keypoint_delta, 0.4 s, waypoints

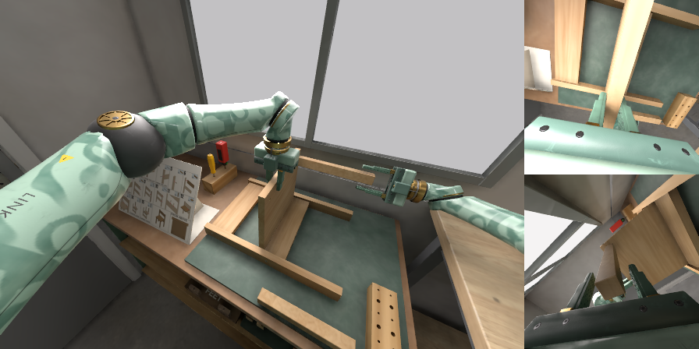R 331 348 454, -88 1 47, -20 90 -40, 60. L 37 333 401, -1 100 -1, 89 0 -46, 20. Base. Head 3 36. Camera 607, 0 59 80, 100 0 0

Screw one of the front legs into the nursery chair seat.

R500501499466497437533496565 L501501499482499510517499491
